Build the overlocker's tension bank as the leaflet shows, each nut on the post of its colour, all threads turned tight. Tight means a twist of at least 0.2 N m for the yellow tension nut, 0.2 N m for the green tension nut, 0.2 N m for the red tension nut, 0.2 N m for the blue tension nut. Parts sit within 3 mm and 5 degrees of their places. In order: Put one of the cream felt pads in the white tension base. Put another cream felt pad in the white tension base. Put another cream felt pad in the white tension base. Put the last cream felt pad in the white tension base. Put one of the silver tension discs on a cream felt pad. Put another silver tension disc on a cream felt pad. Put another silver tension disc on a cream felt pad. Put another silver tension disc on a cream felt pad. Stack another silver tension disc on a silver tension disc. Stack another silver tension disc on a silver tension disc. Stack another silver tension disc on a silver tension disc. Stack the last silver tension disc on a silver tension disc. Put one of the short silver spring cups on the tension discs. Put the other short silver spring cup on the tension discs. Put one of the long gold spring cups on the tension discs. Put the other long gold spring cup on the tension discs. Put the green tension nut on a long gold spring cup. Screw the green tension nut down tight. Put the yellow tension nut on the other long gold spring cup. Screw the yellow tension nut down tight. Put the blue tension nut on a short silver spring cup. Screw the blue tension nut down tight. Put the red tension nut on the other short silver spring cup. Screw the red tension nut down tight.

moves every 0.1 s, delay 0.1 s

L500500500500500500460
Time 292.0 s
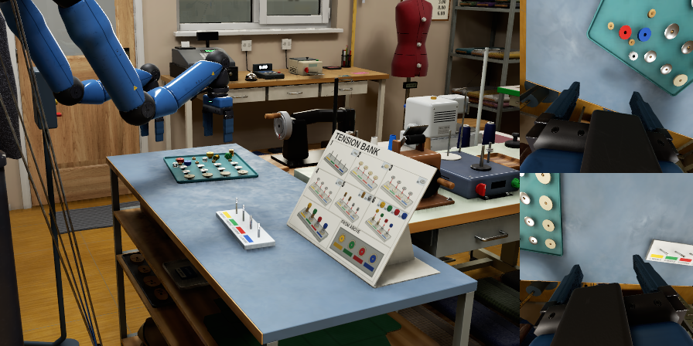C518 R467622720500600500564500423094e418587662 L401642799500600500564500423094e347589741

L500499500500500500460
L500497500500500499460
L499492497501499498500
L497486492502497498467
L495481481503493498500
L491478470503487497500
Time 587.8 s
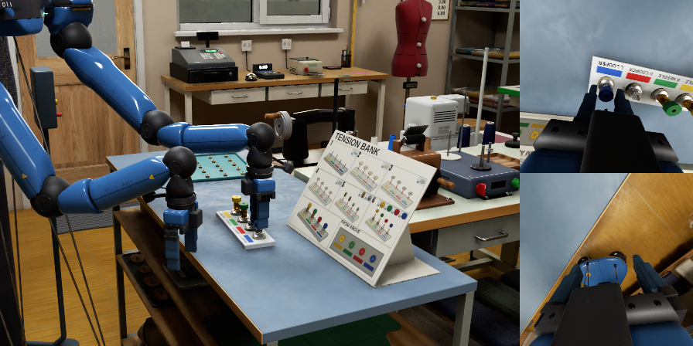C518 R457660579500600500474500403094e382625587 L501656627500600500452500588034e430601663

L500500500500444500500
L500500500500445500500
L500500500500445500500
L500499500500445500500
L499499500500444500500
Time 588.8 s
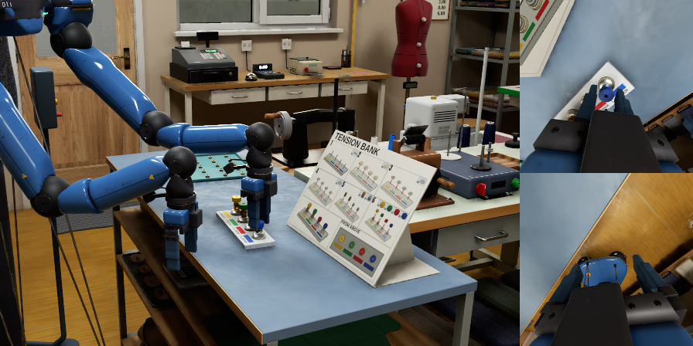C518 R457660579500600500474500403094e382625587 L501656627500600500450500413034e430601663

L500500500500445500500
L500499500500445500500
L499499500500444500500
L499500500500444500500
L500500501500445500500
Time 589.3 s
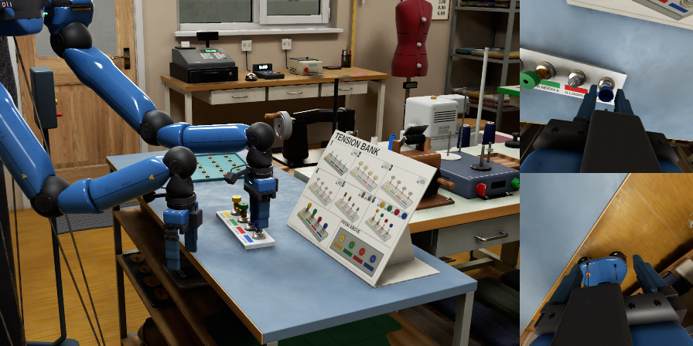C518 R457660579500600500474500403094e382625587 L501656627500600500552500414034e430601663

L500499501499445500500
L500500500500444500500
L500500500500444500500
L500499500500445500500
L499500500500449500485
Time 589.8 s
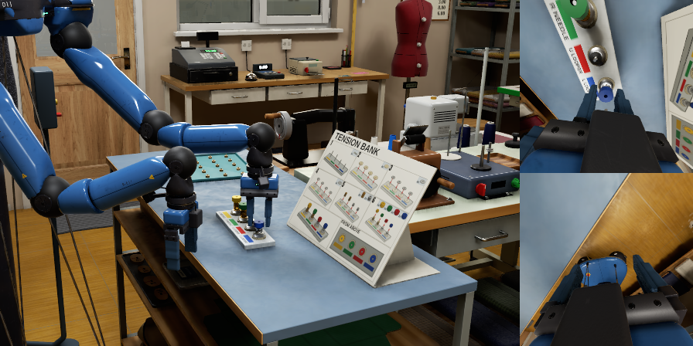C518 R457660579500600500474500403094e382625587 L501656627500600500600500503034e430601663

L499500500500468500500
L500500500500488500500
hold
L500499500
hold
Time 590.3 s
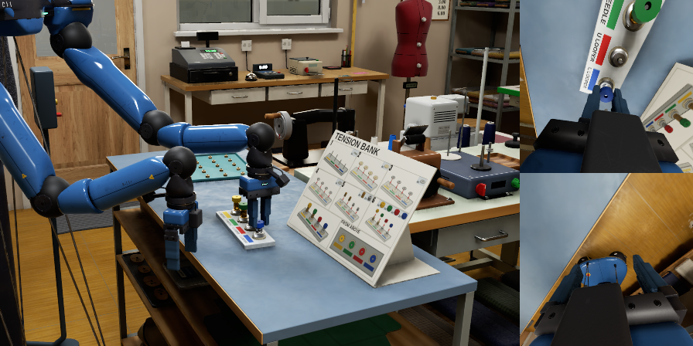C518 R457660579500600500474500403094e382625587 L501656627500600500586500551025e430601663

hold
hold
L500499500500524500500
L500499500500548500500
L500499500500555500500
L500499500500555500500
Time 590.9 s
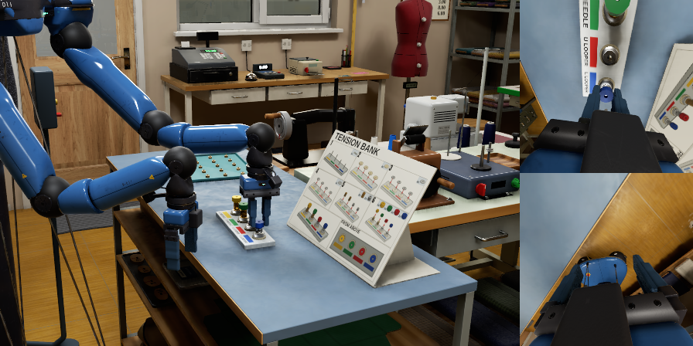C518 R457660579500600500474500403094e382625587 L501656627500600500598500517024e430601663

L500499500500555500500
L500499500500556500500
L499499500499556500500
L499499500499555500500
L499499500500555500500
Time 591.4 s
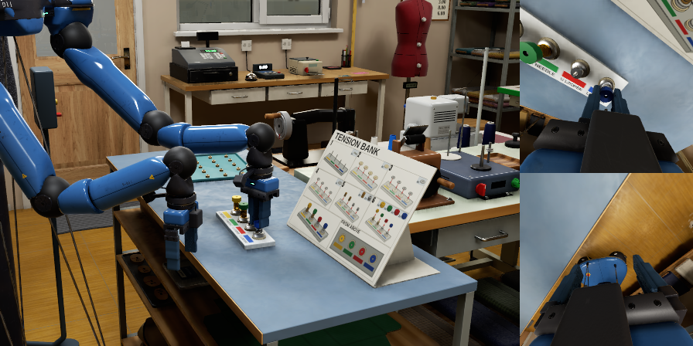C518 R457661579500600500474500403094e382625587 L501657627500600500564500423024e430601663

L499499500500556500500
L499499500500556500500
L499499500500555500500
L499499501500555500500
L499499501500556500500
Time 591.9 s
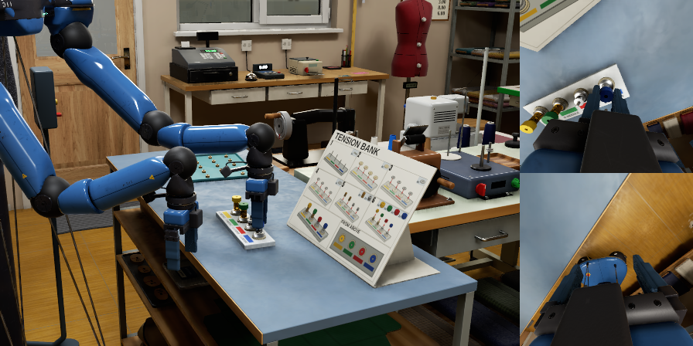C518 R457661579500600500474500403094e382625587 L501657627500600500464500407024e430601663

L499499501500556500500
L499499501500556500500
L499499501500555500500
L499499501500555500500
L500499501500556500500
